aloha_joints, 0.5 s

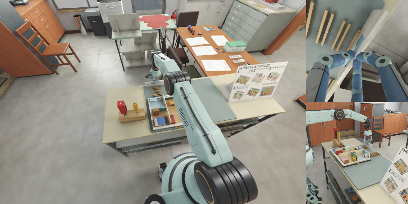R joints -5 75 31 0 64 5, 726 66 81, 10 1 -99, 99 1 10, 1, tips 0 -13 146, 5 4 145, -6 4 145. Torso joints 313. Base. Camera 39 198 774, 55 -9 -83, -17 -99 0
[-0.088, 1.301, 0.536, -0.005, 1.118, 0.081, 0.01, 0.000, -0.013, 0.146, 0.005, 0.004, 0.145, -0.006, 0.004, 0.145, 0.313, 0.000, 0.000, 0.000]

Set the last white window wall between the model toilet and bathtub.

[-0.093, 0.938, 1.192, 0.002, 0.879, 0.083, 0.11, 0.000, 0.007, 0.134, -0.018, -0.011, 0.126, 0.017, -0.010, 0.127, 0.314, 0.000, 0.000, 0.000]
